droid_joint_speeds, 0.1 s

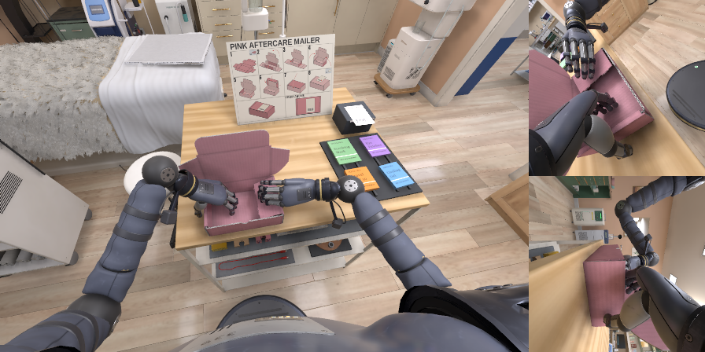R joints 1 28 -16 106 96 -58 -124, 453 -79 929, 64 54 -55, -43 84 33, 57, tips 15 12 124, 21 86 126, 4 82 126, -12 83 121, -28 84 109. L joints 18 18 -24 108 51 -97 -50, 422 95 902, 1 11 -99, -3 99 11, 78, tips 15 0 124, 21 -94 125, 4 -94 125, -13 -94 121, -28 -94 107. Torso joints 780. Base. Head -8 54. Camera 118 -9 1482, 58 -8 -81, -14 -99 0

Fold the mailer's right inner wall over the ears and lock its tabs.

[-0.01, -0.01, 0.01, -0.03, 0.04, -0.02, -0.06, 0.41, 0.000, 0.000, 0.000, 0.007, -0.009, -0.001, 0.000, 0.000, 0.000, 0.000, 0.000, 0.000, 0.000, 0.000, 0.000, 0.00, 0.00, 0.00, 0.00, 0.00, 0.00, 0.00, 0.11, 0.000, 0.000, 0.000, 0.000, 0.000, 0.000, 0.000, 0.000, 0.000, 0.000, 0.000, 0.000, 0.000, 0.000, 0.000, 0.000, 0.000, 0.000, 0.00, 0.00, 0.00]
